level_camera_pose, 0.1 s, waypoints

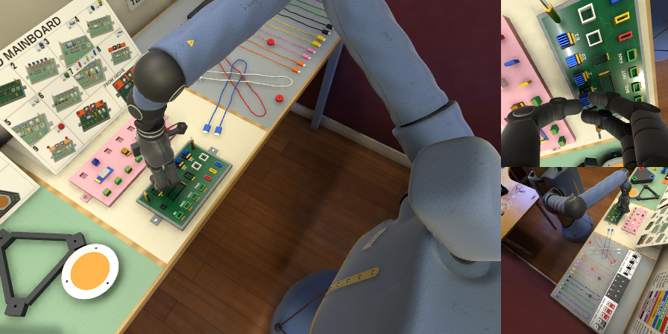R -209 831 472, -8 99 -7, 56 -1 -83, 2, tips 0 -14 159, 15 14 161, -15 5 158. Base. Camera 1618, 2 85 52, 100 -3 0
R448708368492599493556499417002t500500500i500500500m500500500 B500500500

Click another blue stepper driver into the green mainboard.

R448709368492599492556498417000t500505497i500491495m500501500
